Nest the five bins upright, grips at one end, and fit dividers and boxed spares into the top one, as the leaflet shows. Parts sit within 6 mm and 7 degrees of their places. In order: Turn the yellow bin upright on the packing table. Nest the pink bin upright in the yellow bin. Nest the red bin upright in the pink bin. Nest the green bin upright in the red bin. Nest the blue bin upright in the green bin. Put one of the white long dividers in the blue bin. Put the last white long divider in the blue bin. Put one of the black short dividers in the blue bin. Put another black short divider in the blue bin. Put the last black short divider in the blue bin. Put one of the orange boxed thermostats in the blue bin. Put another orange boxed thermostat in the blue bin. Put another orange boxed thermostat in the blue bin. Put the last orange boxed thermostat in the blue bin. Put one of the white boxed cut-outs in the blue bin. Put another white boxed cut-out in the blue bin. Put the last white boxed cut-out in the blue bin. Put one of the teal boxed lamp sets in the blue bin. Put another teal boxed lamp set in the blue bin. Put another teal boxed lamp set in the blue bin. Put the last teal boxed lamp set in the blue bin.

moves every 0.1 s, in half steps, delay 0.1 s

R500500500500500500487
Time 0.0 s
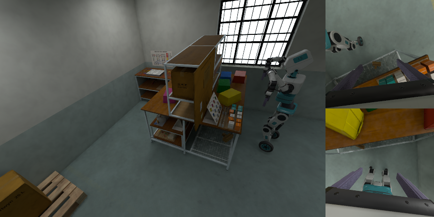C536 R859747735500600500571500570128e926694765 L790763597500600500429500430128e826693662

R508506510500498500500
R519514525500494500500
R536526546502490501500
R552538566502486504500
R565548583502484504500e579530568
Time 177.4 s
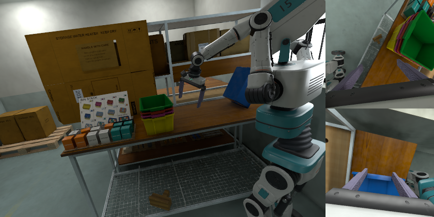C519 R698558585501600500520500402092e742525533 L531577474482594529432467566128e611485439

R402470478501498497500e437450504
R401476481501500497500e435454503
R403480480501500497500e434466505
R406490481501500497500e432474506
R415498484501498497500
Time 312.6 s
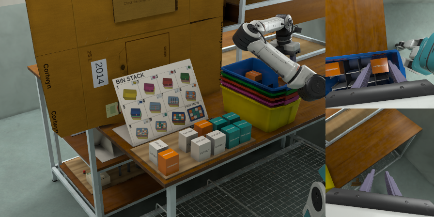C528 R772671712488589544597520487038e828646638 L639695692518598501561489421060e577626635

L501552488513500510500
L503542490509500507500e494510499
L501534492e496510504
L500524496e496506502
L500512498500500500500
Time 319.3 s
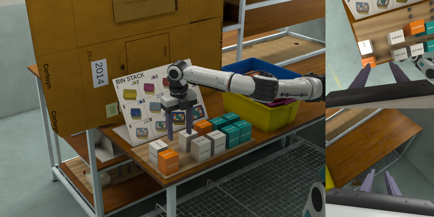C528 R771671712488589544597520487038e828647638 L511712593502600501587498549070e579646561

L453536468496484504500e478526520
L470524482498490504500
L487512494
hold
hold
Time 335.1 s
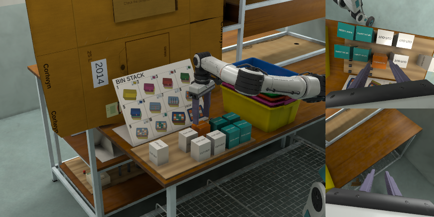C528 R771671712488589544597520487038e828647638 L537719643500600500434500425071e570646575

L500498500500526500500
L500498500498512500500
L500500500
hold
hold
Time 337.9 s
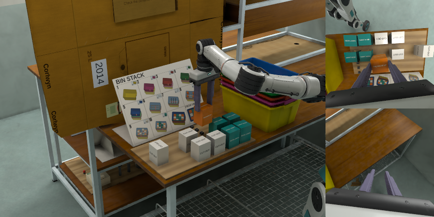C528 R771671712488589544597520487038e828647638 L541703645499600500425500434059e570645575

L582414558494428499500
L588416561494424499500e486474567
L586418558496426500500e503450565
L586420556498426498500e534406554
L592424561498424498500e560380553
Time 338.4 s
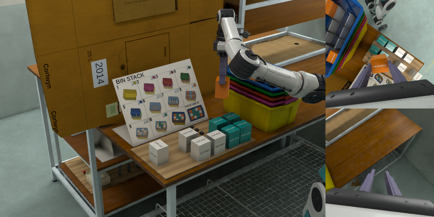C528 R771671712488589544597519486038e828647638 L563679660500600494483494402059e568636591

L602442572498428500500e567394562
L613470582498434500500e558424573
L615490584498440498500e546448576
L611498581500444498500e529474578
L599516550500456498500e500504554
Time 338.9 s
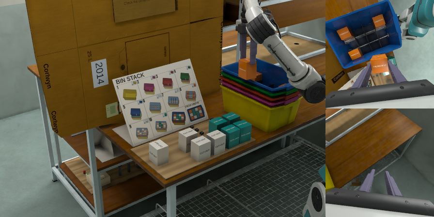C528 R771671712488589544597520487038e828647638 L593668680503600491545490411059e584611609

L582536508500472498500e480522518
L562550473502484498500e475522487
L548556451
L536550452
L524536465
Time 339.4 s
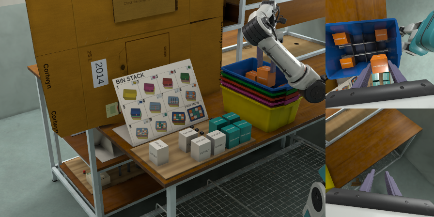C528 R771671712488589544597520487038e828647638 L612680677505600492561491421059e581614613

L512520481498500498500
L505506493
hold
L500500500
hold
L500506500
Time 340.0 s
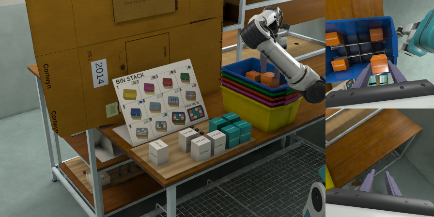C528 R771671712488589544597520487038e828647638 L614684673506599492561490422059e579616610

L500516496
L501526494500500498500
L501534494
L500532496
L500524498
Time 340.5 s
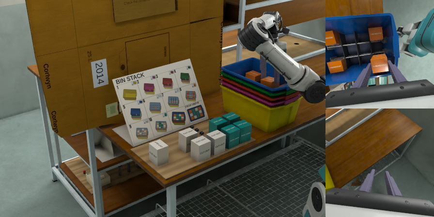C528 R771671712488589544597520487038e828647638 L614689672507599492561490421059e577618610

L500516502
L498512504
L496512504
L498512504502500502500
L502516500505500505500
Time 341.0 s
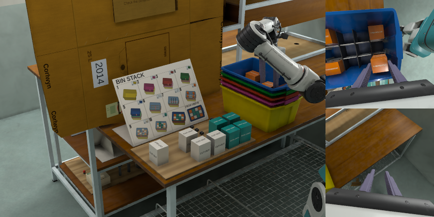C528 R771671712488589544597520487038e828647638 L614694672507599492561489421059e576619611

L507524495509500507500
L507534493509500505500
L505542493507500505500
L502538496506500503500
L500528498504500502500
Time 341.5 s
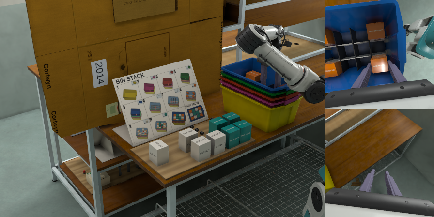C528 R771671712488589544597520487038e828647638 L615702671501600499561498421059e576620609

L500514498
hold
hold
hold
L498492498
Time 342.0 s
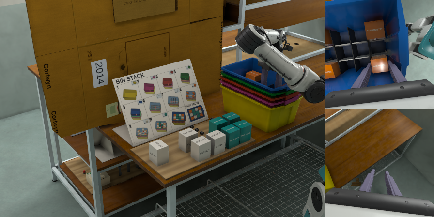C528 R772671712488589544597520487038e828647638 L615705671500600500561500421059e575620610

L498474498
L500456500
L500450500
L500450500
L500452502
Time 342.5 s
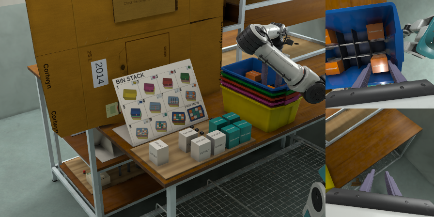C528 R771671712488589544597520487038e828647638 L615697671500600501561500421059e576619607

L498454504494500497500
L497456506491500493500
L497466508489500493500
L497476508489502493500
L500488504
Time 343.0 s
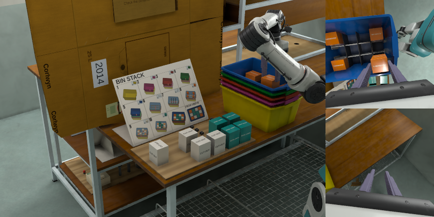C528 R771671712488589544597520487038e828647638 L614685672504600495561493421059e578616608

L500496502
hold
hold
L502504500
L502508500498498500500
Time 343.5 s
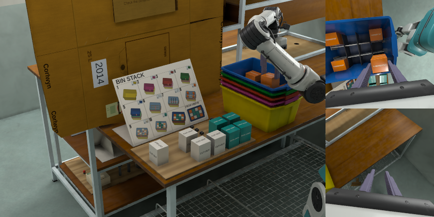C528 R771671712488589544597520487038e828647638 L614684673506599492560490421059e579616610

L502520498
L502532498
L500530496
L500522498
L498514502
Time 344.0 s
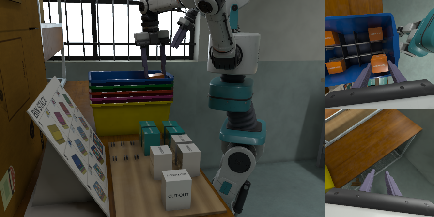C516 R519535714455589506551520584038e610510737 L494553554511599502596489525059e536481496

L496512499
L494512500
L496514499499500502500
L504520501498500509500
L509526503498500513500
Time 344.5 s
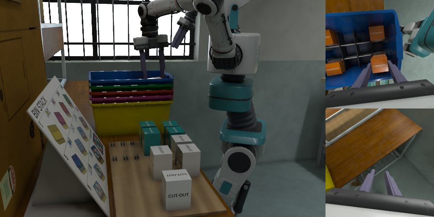C516 R519535714455589506551520584038e610510737 L492557554510599502596490525059e534482496

L511534503497500511500
L509540502498500509500
L504536501500500506500
L502524499
L501512498
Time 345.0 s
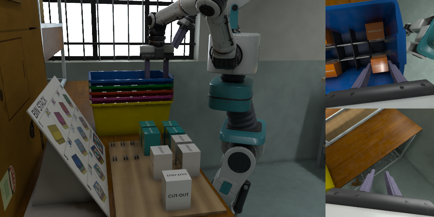C516 R519535714455589506551520584038e610510737 L495567555500600500597500525059e536483494

hold
hold
hold
L500500500498500501510
L500500500498500501505
hold
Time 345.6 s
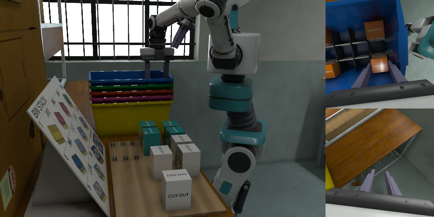C516 R519535714455589506551520584038e610510737 L495568554500600500597500525059e536483494

hold
hold
hold
L500490500
L498472501
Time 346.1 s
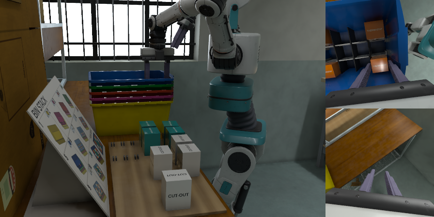C516 R519535714455589506551520584038e610510737 L495568554500600499597500525064e536483494

L487452498
L467432493
L462428472500492500506
L477440438500476500500e533504484
L502460408500460500500
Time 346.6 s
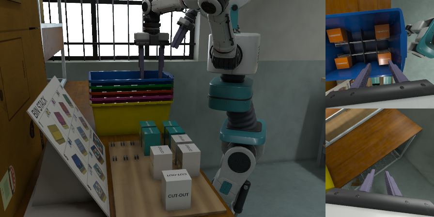C516 R518535714455589506551520584038e610510737 L489552550500600500595500530064e538481494

L529482389498450501500
L546496380498444499500e591548448
L551502378498442499500e603536467
L551506376498440499500e607520487
L550514374496438499500
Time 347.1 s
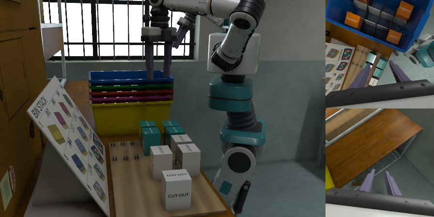C516 R519535714455589506551520584038e610510737 L498549518500600501569499572070e560492482

L549534379496436499500
L546562388498434499500e576524504
L541582400498434499500e558536497
L534594417496440499500e543548491
L527592431496448499500e530538495
